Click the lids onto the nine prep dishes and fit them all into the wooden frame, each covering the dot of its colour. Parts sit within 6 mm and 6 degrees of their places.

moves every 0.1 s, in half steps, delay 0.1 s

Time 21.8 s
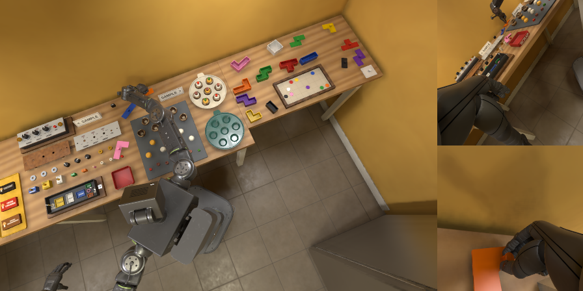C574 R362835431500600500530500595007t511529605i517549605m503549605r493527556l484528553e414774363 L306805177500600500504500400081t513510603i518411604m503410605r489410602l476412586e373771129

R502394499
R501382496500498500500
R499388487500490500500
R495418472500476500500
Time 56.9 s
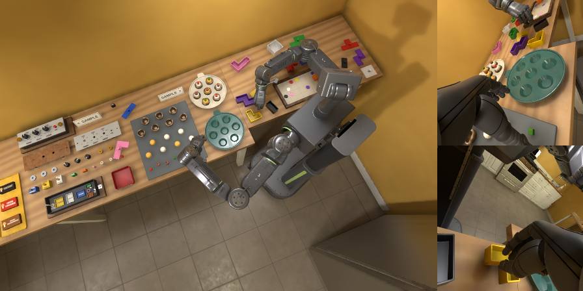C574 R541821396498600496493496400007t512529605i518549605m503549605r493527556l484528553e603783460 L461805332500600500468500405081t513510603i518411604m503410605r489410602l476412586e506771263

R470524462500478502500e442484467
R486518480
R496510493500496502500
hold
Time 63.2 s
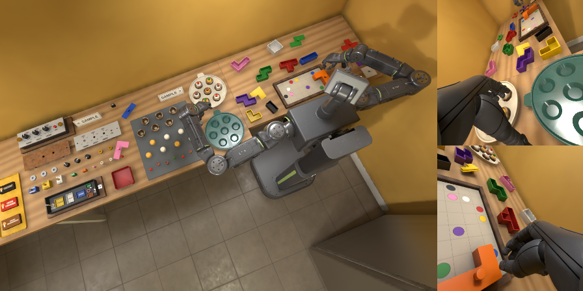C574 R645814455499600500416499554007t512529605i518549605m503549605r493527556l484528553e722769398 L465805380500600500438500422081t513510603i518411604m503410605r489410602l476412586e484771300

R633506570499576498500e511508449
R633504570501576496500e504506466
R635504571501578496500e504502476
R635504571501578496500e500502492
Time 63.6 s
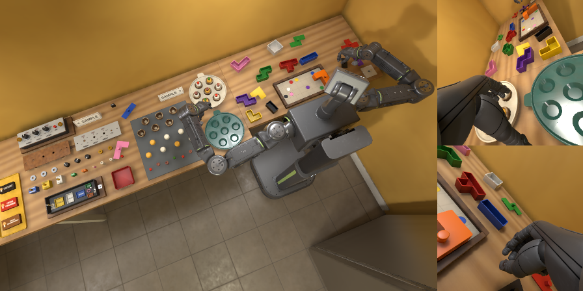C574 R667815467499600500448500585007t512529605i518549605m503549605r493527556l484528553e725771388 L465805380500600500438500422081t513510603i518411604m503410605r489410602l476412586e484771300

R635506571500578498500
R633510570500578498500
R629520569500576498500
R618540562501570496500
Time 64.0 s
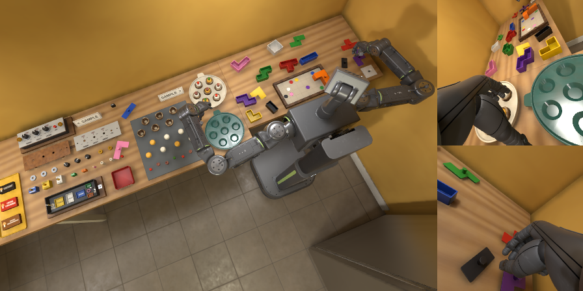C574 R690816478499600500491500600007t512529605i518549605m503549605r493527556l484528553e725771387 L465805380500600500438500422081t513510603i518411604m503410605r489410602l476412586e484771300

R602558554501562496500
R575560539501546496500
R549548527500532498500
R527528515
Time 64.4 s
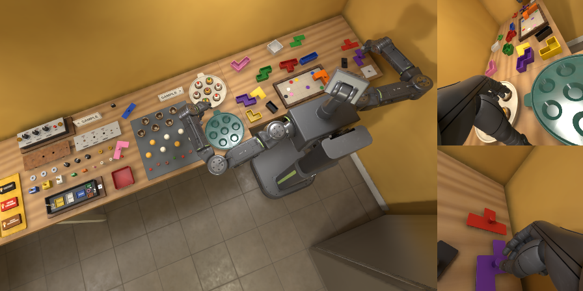C574 R706825487499600500525500597007t512529605i518549605m503549605r493527556l484528553e724770393 L465805380500600500438500422081t513510603i518411604m503410605r489410602l476412586e484771300

hold
R504504501
hold
hold
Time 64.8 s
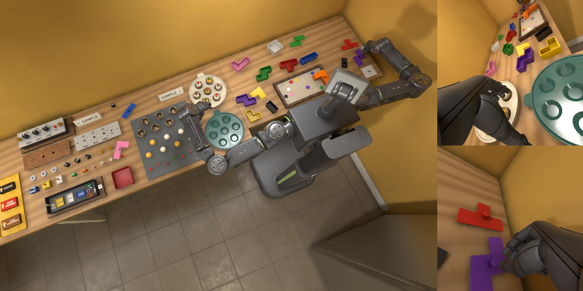C574 R709828488500600500530500595007t512529605i518549605m503549605r493527556l484528553e723770395 L465805380500600500438500422081t513510603i518411604m503410605r489410602l476412586e484771300

hold
hold
R498498500
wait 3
Rt500495499i500506500m500507500
Rt500490499i500509500m500510500
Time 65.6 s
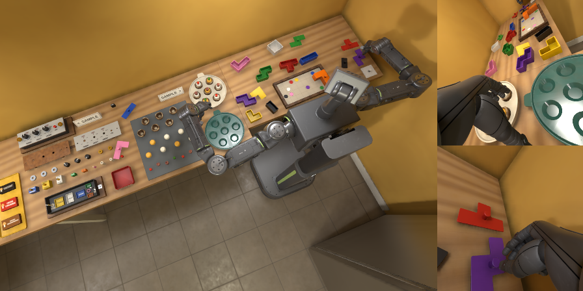C574 R708828489500600500530500595007t512529605i518549605m503549605r493527556l484528553e723770395 L465805380500600500438500422081t513510603i518411604m503410605r489410602l476412586e484771300

Rt500491500i500510500m500510500
hold
hold
hold
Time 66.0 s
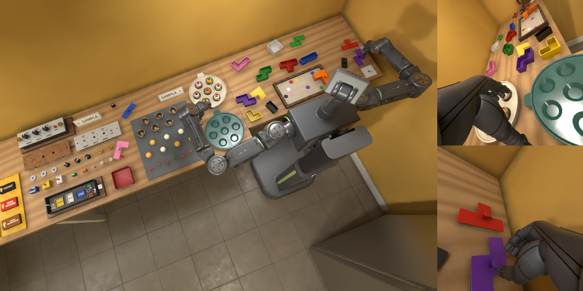C574 R708828489500600500530500595026t512521605i518559605m503559605r493527556l484528553e723770395 L465805380500600500438500422081t513510603i518411604m503410605r489410602l476412586e484771300

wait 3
R497516497
R495532497
R495540497
R499536498
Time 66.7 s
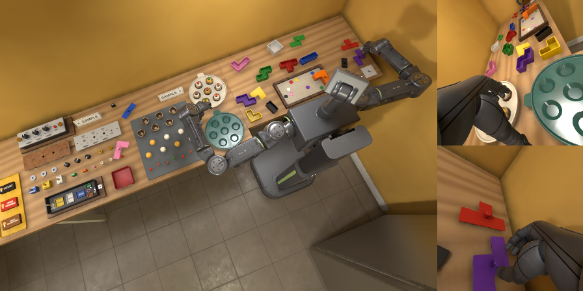C574 R708830488500600500530500595027t512520605i518560605m503560605r493527556l484528553e723770396 L465805380500600500438500422081t513510603i518411604m503410605r489410602l476412586e484771300

R500528498
R500522498
hold
hold
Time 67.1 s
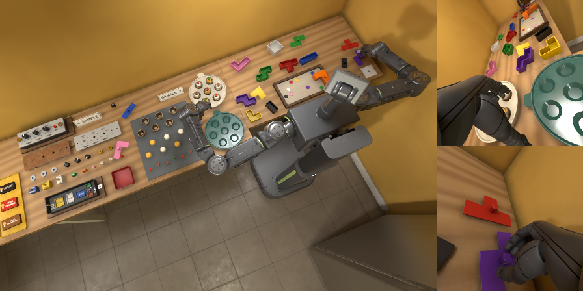C574 R707836488500600500530500595027t512520605i518560605m503560605r493527556l484528553e723770397 L465805380500600500438500422081t513510603i518411604m503410605r489410602l476412586e484771300

hold
hold
Rt501510500i500492501m500491501
hold
Ri500491500m500491500
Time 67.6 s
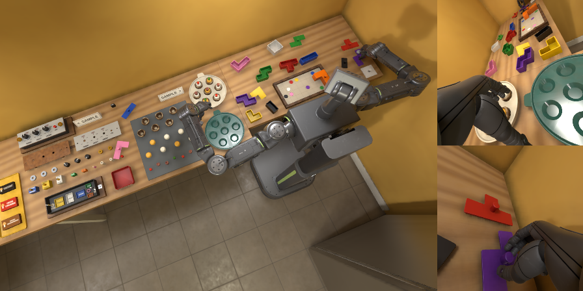C574 R707837488500600500530500595020t513524605i518557606m503556606r493527556l484528553e723770397 L465805380500600500438500422081t513510603i518411604m503410605r489410602l476412586e484771300

Ri500494499m500495499
R500500498
Rt499502499i499496499
Rt499504498i499494499m500497499
Rt499505498i499493499m501497499
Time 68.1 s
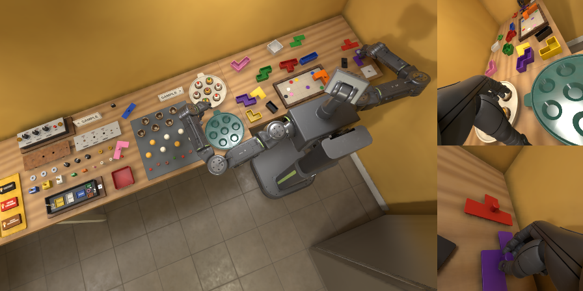C574 R707837488500600500530500595009t513528605i518550606m503550605r493527556l484528553e723770397 L465805380500600500438500422081t513510603i518411604m503410605r489410602l476412586e484771300

Rt499506498i499493498m501496499
Rt500507498
Rt501509498i500496498
hold
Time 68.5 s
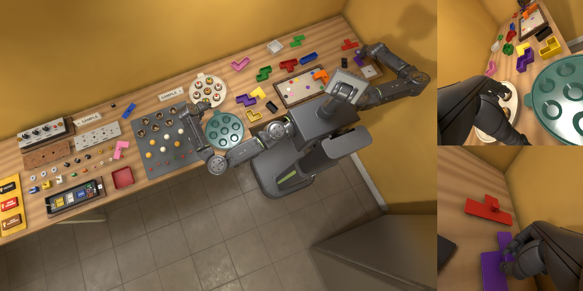C574 R707837488500600500530500595008t512528604i517548606m504548605r493527556l484528553e723770397 L465805380500600500438500422081t513510603i518411604m503410605r489410602l476412586e484771300

hold
R500480498e502504492
R496456499e503506486
R480422497500498500500
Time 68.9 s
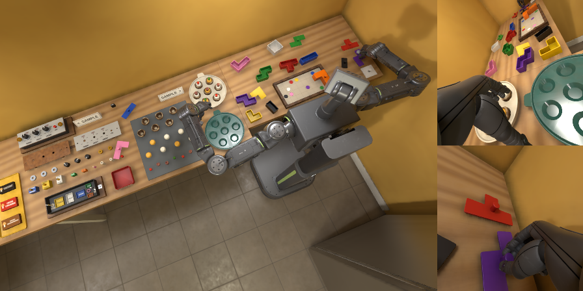C574 R707836488500600500530500595007t512529605i518549605m504549606r493527556l484528553e723770397 L465805380500600500438500422081t513510603i518411604m503410605r489410602l476412586e484771300

R459402492500492500500
R427410486500484498500
R397434483500478498500
R371466478500472500500
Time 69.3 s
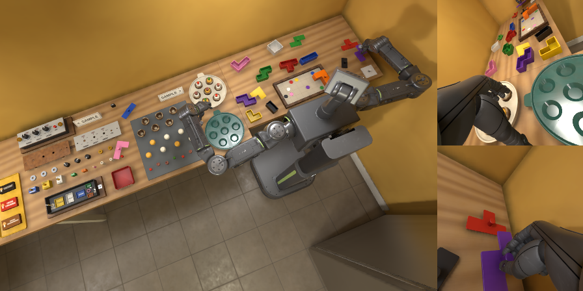C574 R701822488500600500526500597007t512529605i518549605m504549606r493527556l484528553e723770395 L465805380500600500438500422081t513510603i518411604m503410605r489410602l476412586e484771300

R357486477500470500500
R350498473500468500500
R347500470500466500500
R347500468502466500500
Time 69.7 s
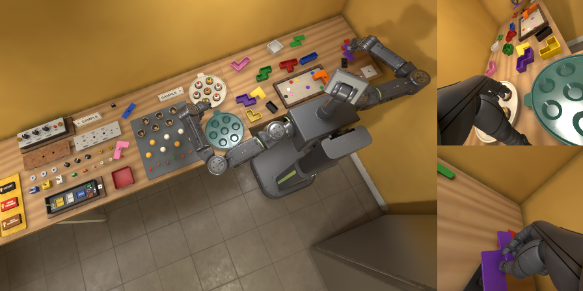C574 R678818484502600501510499600007t512529605i518549605m504549606r493527556l484528553e722769400 L465805380500600500438500422081t513510603i518411604m503410605r489410602l476412586e484771300

R348500466501466502500
R348500464501466502500
R351500461500466502500e453492583 Le498500500
R352500457500466500500e443490587
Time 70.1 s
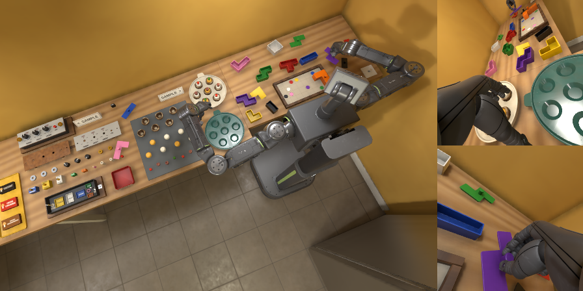C574 R652818479501600502490498599007t512529605i518549605m504549606r493527556l484528553e717769412 L465805380500600500438500422081t513510603i518411604m503410605r489410602l476412586e484771300

R354498456500466500500e433488588
R357500452500466500500e426490589
R358498450500466502500e414492588
R359498446501468502500e409494585
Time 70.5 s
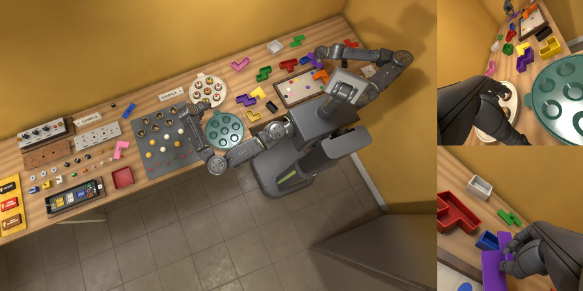C574 R626818472502600502470498595007t512529605i518549605m504549606r493527556l484528553e706767428 L465805380500600500438500422081t513510603i518411604m503410605r489410602l476412586e484772300

R360498442501466502500e398492580
R363500439501466502500e387496573
R366500436500466500500e385490566
R367498432500468502500e374478557 Le500498498
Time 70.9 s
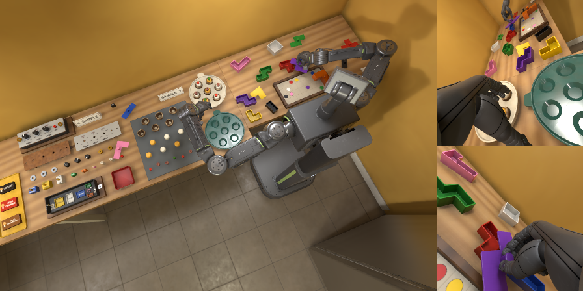C574 R602818463501600503451497587007t512529605i518549605m504549606r493527556l484528553e689766442 L465805380500600500438500422081t513510603i518411604m503410605r489410602l476412586e484771300

R367498430501466502500e367474547
R368498426501466502500
R370498425502466500500
R373498421500468502500
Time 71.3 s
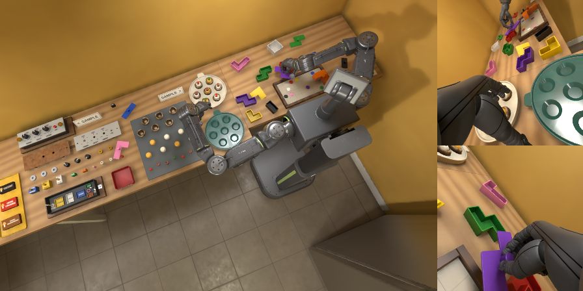C574 R578818451500600504435497576007t512529605i518549605m504549606r493527556l484528553e666762451 L464805380500600500438500422081t513510603i518411604m503410605r489410602l476412586e484771300

R374498419501468502500
R374500417501466502500
R375498415501466502500
R375498413500466502500e370510476
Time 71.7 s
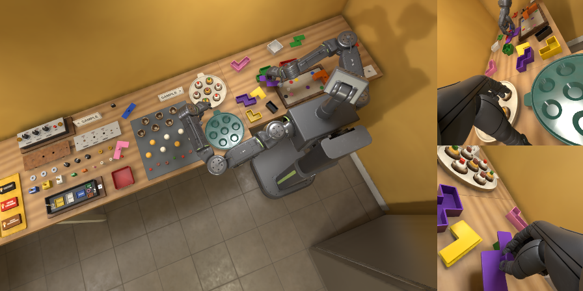C574 R556818437500600505422497562007t512529605i518549605m504549606r493527556l484528553e643763453 L464805380500600500438500422081t513510603i518411604m503410605r489410602l476412586e484771300

R379500414500468502500e380508470
R390510421501470502500e391510465
R405522433501474502500e408520465
R432532450501480502500
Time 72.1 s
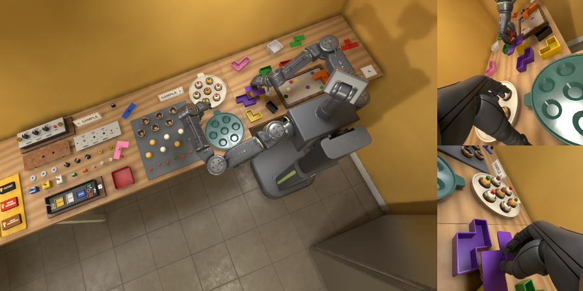C574 R534819423499600505411497546007t512529605i518549605m504549606r493527556l484528553e621765448 L464805380500600500438500422081t513510603i518411604m503410605r489410602l476412586e484771300

R454532468499488504500e458536479
R479524485e480536489
R493512494500498502500
hold
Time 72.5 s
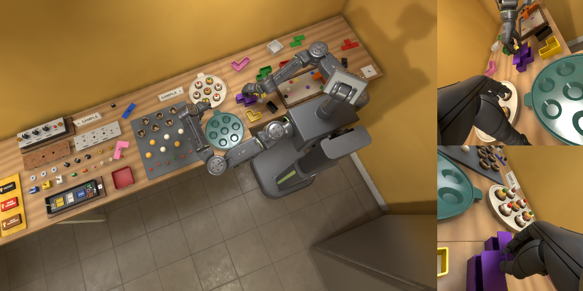C574 R524824415498600504407496537007t512529605i518549605m504549606r493527556l484528553e612770444 L464805380500600500438500422081t513510603i518411604m503410605r489410602l476412586e484771300

hold
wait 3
R504498501
hold
hold
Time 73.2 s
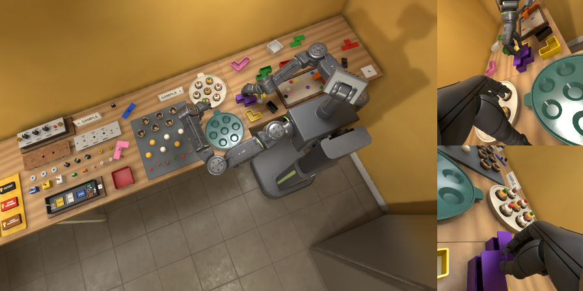C574 R524825415497600505407496537007t512529605i518549605m504549606r493527556l484528553e612771444 L464805380500600500438500422081t513510603i518411604m503410605r489410602l476412586e484771300

hold
R502510499500506500500
R502522500499510498500e493528494
R502532500499510498500e492542492
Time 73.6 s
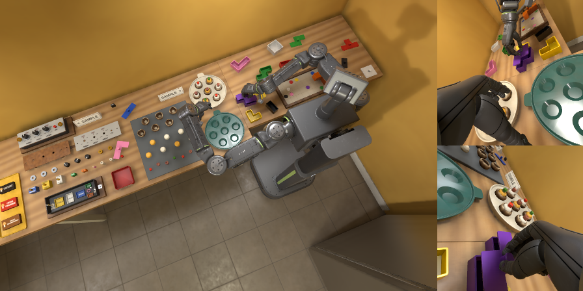C574 R524825416498600505408496538007t512529605i518549605m504549606r493527556l484528553e612771444 L464805380500600500438500422081t513510603i518411604m503410605r489410602l476412586e484771300

R502530500e496544493
R502520499
hold
hold
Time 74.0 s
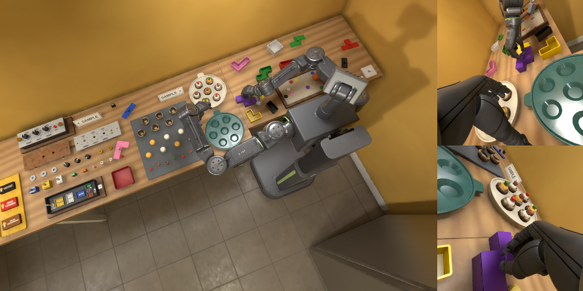C574 R524830416499600504409497541007t512529605i518549605m504549606r493527556l484528553e612778443 L464805380500600500438500422081t513510603i518411604m503410605r489410602l476412586e484771300

hold
R502508499
R502518499e501526496
R502524499e503538495
R504530499e502544492
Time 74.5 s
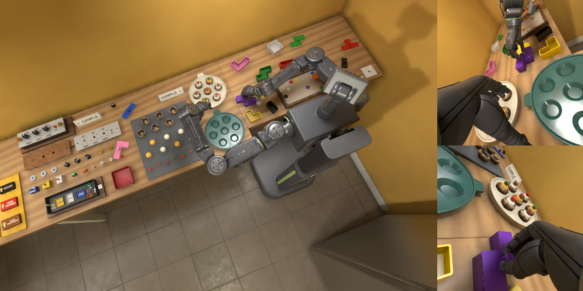C574 R524831416498600504409497541007t512529605i518549605m504549605r493527556l484528553e612779443 L465805380500600500438500422081t513510603i518411604m503410605r489410602l476412586e484771300

Rt501501500i500501500m499500499
R502528500t502500500
Rt503499501i500499500m499498499
R501526502t505499502i500498500m500496499
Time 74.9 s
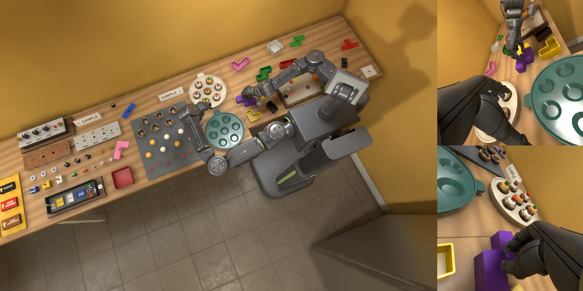C574 R524831415498600504409497541007t511530604i518550605m503551605r493527556l484528553e612783442 L465804379500600500438500422081t513510603i518411604m503410605r489410602l476412586e484771300

R501514502t506498502i500497500m500495499
R501502502t507498502m501494499
R501500502
Rt500500499i500499499m501500499
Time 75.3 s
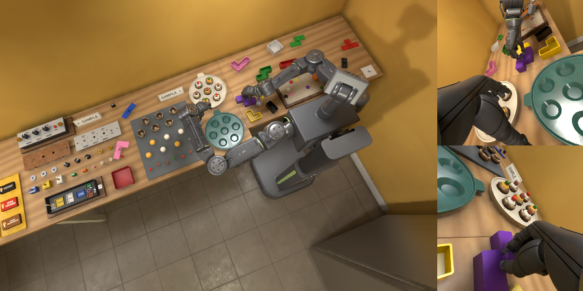C574 R524831416499600504409498541007t513529605i518549606m503548606r493527556l484528553e612782443 L464805380500600500438500422081t513510603i518411604m503410605r489410602l476412586e484771300

Rt499502498i499499499m501502499
Rt498504496m501503499
Rt498506497i499499499
Rt498507497i499498498
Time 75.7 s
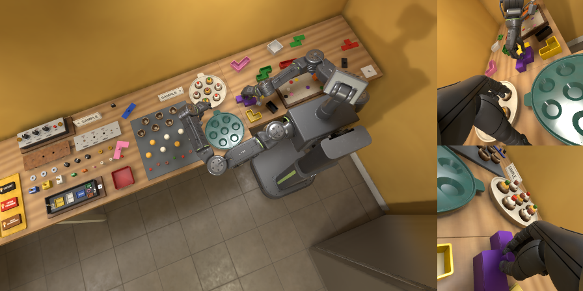C574 R524831416499600504409497541009t512528604i517550605m504551605r493527556l484528553e612782443 L464805380500600500438500422081t513510603i518411604m503410605r489410602l476412586e484771300

R502498499t499507499i500497499m500498501
hold
hold
Rt502493500i500507500m500507500
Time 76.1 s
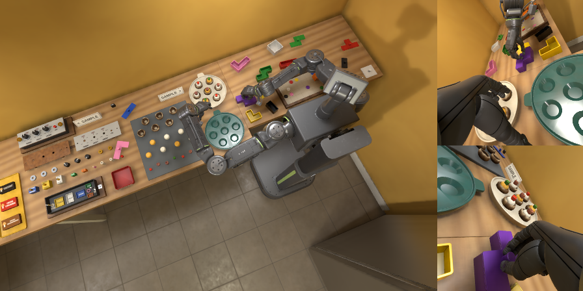C574 R524831416499600504409497541008t511530604i517550605m504551606r493527556l484528553e612782443 L464805380500600500438500422081t513510603i518411604m503410605r489410602l476412586e484771300

Rt504485499i499508499m501508498
Rt506485498i498508499m501508498
Rt502490499i499508499m500507499
Rt499500501i501504501m499503501
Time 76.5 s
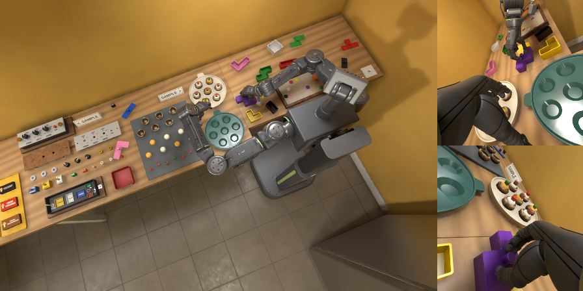C574 R524831416499600504409497541029t516517603i516558604m505559604r493527556l484528553e612782443 L464805380500600500438500422081t513510603i518411604m503410605r489410602l476412586e484771300

Rt497504502m499500501
Ri501499501
hold
Rt498504500
Rt498504500
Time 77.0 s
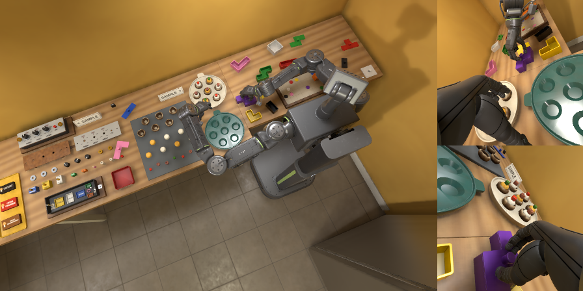C574 R524831416499600504409497541029t513519605i517560605m504560605r493527556l484528553e612782443 L465805380500600500438500422081t513510603i518411604m503410605r489410602l476412586e484771300

Rt497505500
hold
Rt499502499
R502500500500498500500t501499499
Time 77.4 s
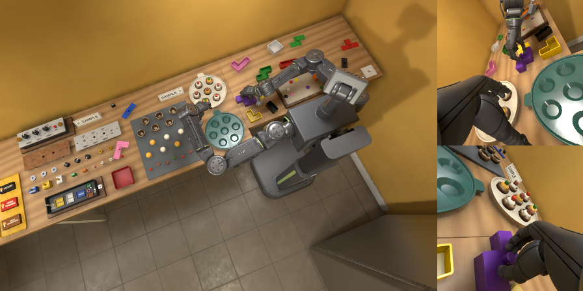C574 R524831416499600504409497541024t511523605i517560605m504560605r493527556l484528553e612782443 L464805380500600500438500422081t513510603i518411604m503410605r489410602l476412586e484771300

R501498502496492499500t503496499
R503494503492482498500t504494500
R503494503492462498500t502495500
R504496501496444499500t500499501
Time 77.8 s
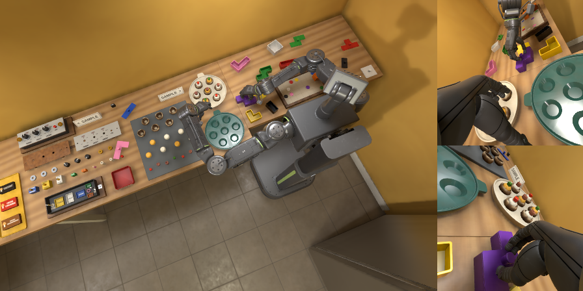C574 R524830416500600501407499535028t514519604i517560605m504560605r493527556l484528553e613782443 L464805380500600500438500422081t513510603i518411604m503410605r489410602l476412586e484771300

R504498501498428500500
R504498501500420502500t499502500
R504496499500418502500
R504498501500416502500t499501500
